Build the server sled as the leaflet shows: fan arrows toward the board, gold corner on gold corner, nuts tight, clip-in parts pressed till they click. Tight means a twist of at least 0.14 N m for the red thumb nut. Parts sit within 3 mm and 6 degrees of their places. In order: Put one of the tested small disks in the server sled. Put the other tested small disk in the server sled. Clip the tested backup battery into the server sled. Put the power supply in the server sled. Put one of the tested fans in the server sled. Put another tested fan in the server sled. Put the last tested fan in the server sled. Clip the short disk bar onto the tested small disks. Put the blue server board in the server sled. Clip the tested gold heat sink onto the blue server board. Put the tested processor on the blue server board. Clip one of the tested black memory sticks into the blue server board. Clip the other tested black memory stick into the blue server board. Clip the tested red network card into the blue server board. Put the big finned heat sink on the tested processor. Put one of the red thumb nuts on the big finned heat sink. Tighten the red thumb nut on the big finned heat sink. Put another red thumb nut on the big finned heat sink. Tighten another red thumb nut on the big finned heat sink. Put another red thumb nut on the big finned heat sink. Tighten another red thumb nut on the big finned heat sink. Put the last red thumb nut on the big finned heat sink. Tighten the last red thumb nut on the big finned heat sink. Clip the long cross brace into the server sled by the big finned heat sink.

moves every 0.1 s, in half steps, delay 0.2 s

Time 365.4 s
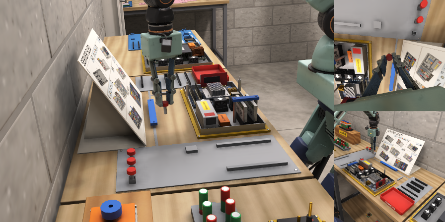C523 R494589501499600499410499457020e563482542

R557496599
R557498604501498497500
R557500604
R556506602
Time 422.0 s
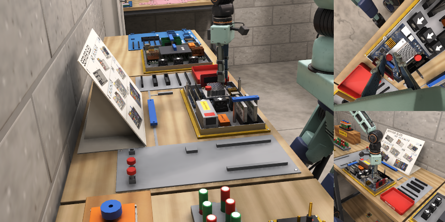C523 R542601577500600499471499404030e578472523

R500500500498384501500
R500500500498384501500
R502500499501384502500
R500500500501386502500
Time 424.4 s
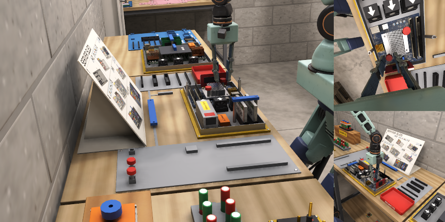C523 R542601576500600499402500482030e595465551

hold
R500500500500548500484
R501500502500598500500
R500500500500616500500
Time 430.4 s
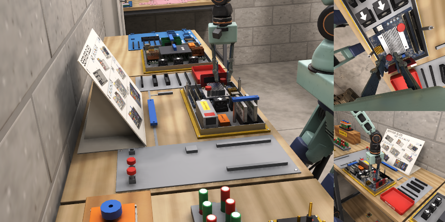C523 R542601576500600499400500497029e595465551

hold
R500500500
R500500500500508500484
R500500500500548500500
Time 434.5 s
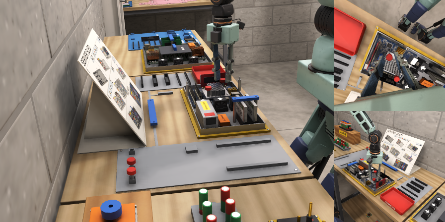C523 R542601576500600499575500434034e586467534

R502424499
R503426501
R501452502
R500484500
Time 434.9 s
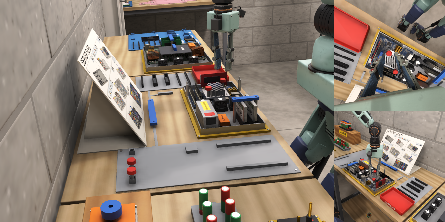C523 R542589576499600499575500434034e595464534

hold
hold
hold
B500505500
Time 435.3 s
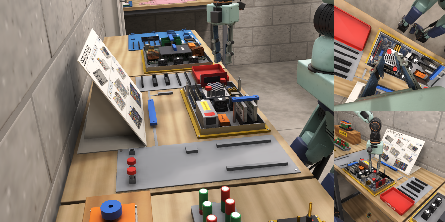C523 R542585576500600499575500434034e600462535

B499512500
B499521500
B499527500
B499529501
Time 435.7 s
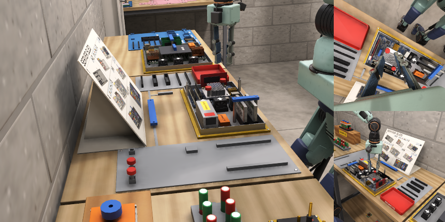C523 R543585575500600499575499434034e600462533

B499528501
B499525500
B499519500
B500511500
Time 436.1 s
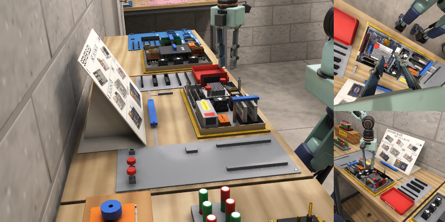C523 R545585561500600499575500434034e601462521

hold
hold
hold
hold
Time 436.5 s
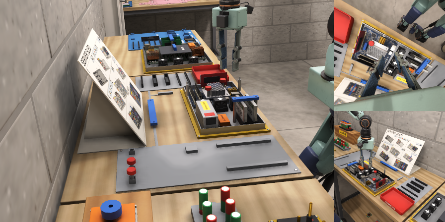C523 R545585557500600499575500434034e602462515

hold
R483500477500492500503
R465502452500484500500
R448504427500474500500
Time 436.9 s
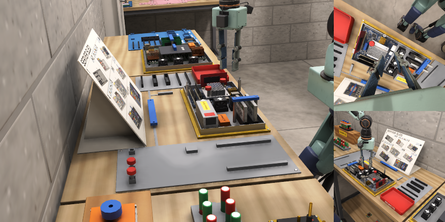C523 R545585557500600499575500434034e602462515

R437506412500466500500
R431508404500460500500
R428510401500456500500
R427508399499454503500
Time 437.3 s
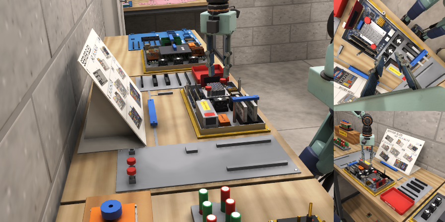C523 R533586540500600500588500452037e598464511

R427506399499452503500
R428504401498448501500
R427504399498448501500
R428504401499448503500
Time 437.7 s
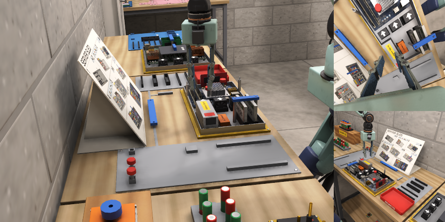C523 R517587518500600500599500486037e590468504

R428502401499446503500
R428504401498446501500
R428506401500448500500
R428508401499450503500
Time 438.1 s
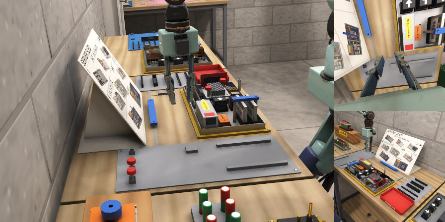C523 R502588496500600500597500526037e580474496

R427510399499450503500
R428516403499454503500
R428522403498456501500
R433532409498462501500
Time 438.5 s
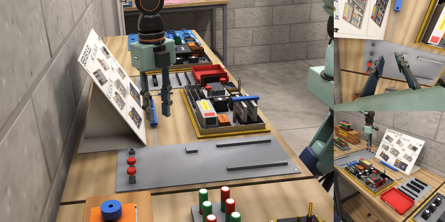C523 R486590474501600500580499561037e568486489

R440542419499466503500
R458548444499474503500
R476544471499484503500
R490526491
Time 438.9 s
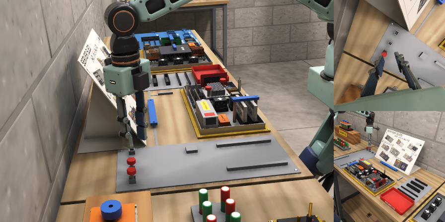C523 R473598455501600500560499580037e555505482

R497508499
hold
hold
R498506501498500501500
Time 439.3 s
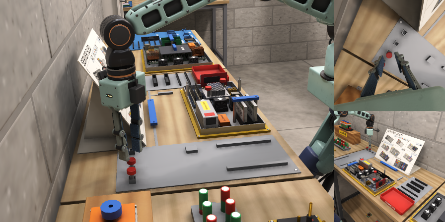C523 R471603453500600500556500583037e552511480

R498514501
R498518501
R500518500
R500514500
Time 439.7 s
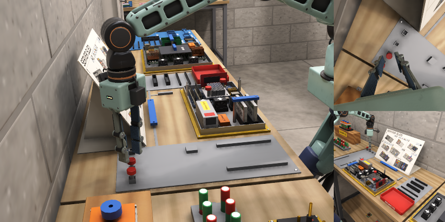C523 R471605453500600499556501583037e552511480

R500510500
hold
hold
R500500500500500500476
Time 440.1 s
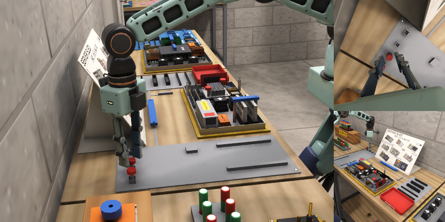C523 R471607453500600499556501583037e551513480

hold
hold
hold
hold
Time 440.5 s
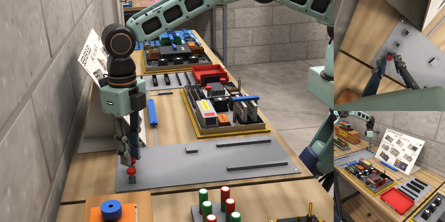C523 R471607453500600499556501583021e551513480

hold
R501500502500500500492
hold
R500500500
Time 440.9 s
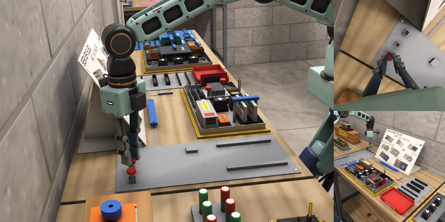C523 R471607453500600499556501583020e551513480

hold
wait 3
R500488500
R501474502500498500500
R507454510500492500500
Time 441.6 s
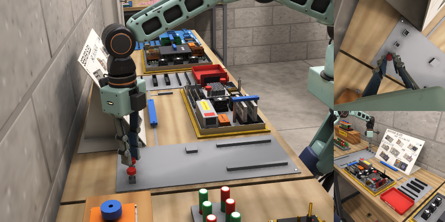C523 R471607453500600499556501583020e551513480

R518442525500482500500
R536444552500468500500
R552454578502458499500
R564464590501450497500
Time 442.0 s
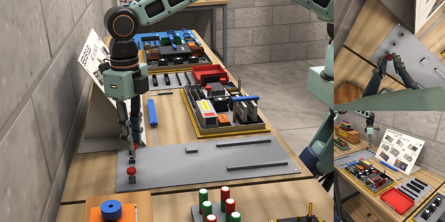C523 R474597456499600499547501588020e554506482

R566474595501446497500
R567486597501442497500
R569492596501438497500
R569494596502434499500
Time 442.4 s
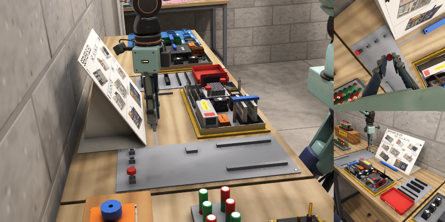C523 R487590476499600499511501599020e565487494

R567494597502434499500
R568496599501432497500
R568496599501432497500
R568494599502432499500
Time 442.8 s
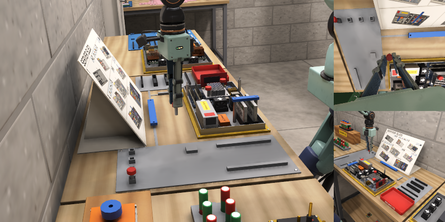C523 R502589498499600499463500593020e576475507

R568490594502432499500
R569488596501432497500
R568488599501434497500
R568492599501436497500
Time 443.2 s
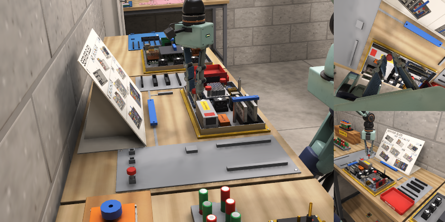C523 R516587519499600499422500563020e588468517

R567496597502436499500
R567504597502440499500
R566512595502444499500
R561526587501452497500
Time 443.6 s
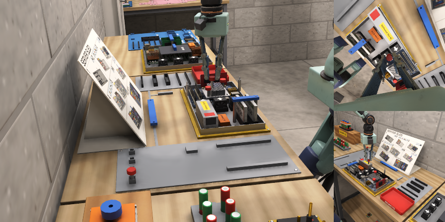C523 R531586541499600499402499520020e599464523

R554538577501458497500
R533548549500470500500
R513546520501484502500
R502528504503492501500
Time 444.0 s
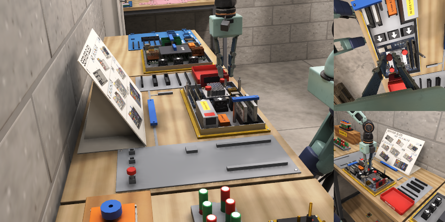C523 R543592559500600499401500486020e602463528

R500510500502498499500
hold
hold
R497504499
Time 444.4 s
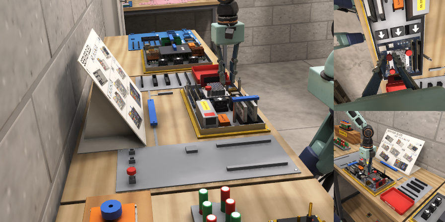C523 R544598560500600500402500481020e599465531

R497510499
R497512499
R499510498
R502508499
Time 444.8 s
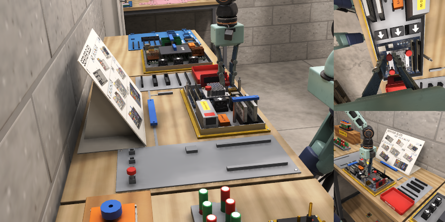C523 R544599560500600500402500481020e598465532

R502508499
hold
R500510500
hold
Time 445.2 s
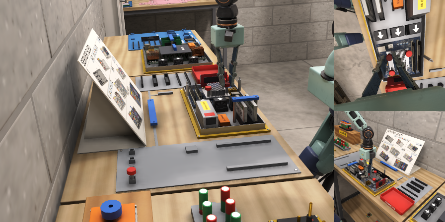C523 R544600560499600500402499481020e597465532

hold
R500502500
R500494500
R500490500
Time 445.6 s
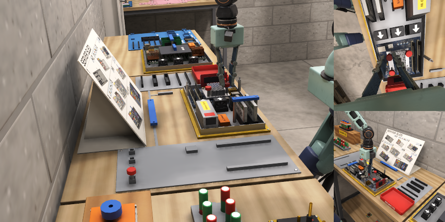C523 R544600560500600500402500481020e597466532

R500490500
R498494501
hold
hold
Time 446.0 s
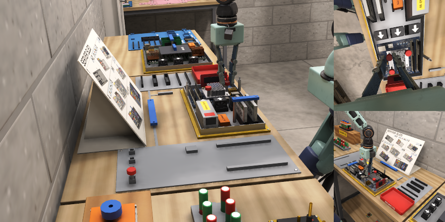C523 R544598560500600500402500481020e598465531

hold
R502504499
R504508498
R504510498
R502510499
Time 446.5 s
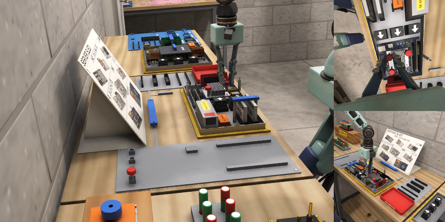C523 R544598560500600500402500481020e598465532

R500510500
R500508500
hold
hold
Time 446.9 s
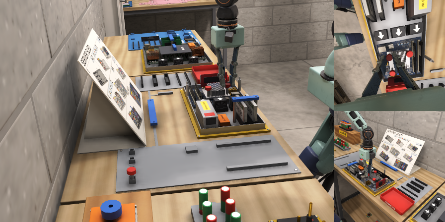C523 R544601560500600500402500481020e597466532

R499502498501548502500
R499502498501596502500
R499502498500616500500
R500502500498618501500
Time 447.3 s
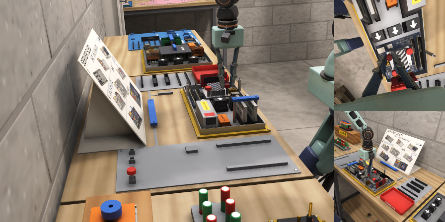C523 R544601560499600500400499505020e597466532

R500502500498618501500
R499502498500618500500e487502480
R499502498500616500500
R499502498500616500500
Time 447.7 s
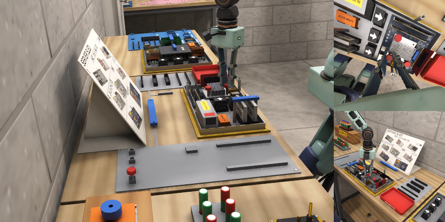C523 R544601560500600500440500580020e595466529

R500502500500620500500
R500502500501618502500
R499502498501618502500
R499502498500616500500
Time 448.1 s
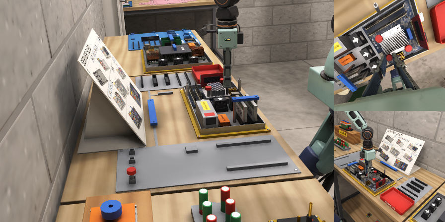C523 R544601560500600500511500599020e592466525

R499502498498618501500
R499502498498620501500
R499502498500616500500e481506471
R499502498500618500500
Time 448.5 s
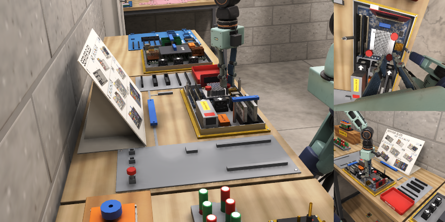C523 R544601560500600500589500545020e590467521

R499502498499618503500
R499502498499620503500
R499502498500618500500
R499502498500616500500
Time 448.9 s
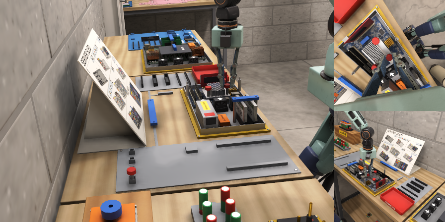C523 R544601560499600500592501460020e587468515

R499502498500618500500
R499502498500618500500
R499502498500618500500
R499502498500618500500e467528451
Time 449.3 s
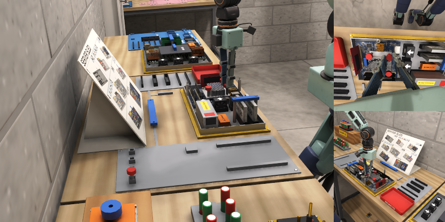C523 R544601560500600500539500408020e582471509

R499502498500618500500
R499502498500610500500
R499502498500568500500
R499502498500526500500
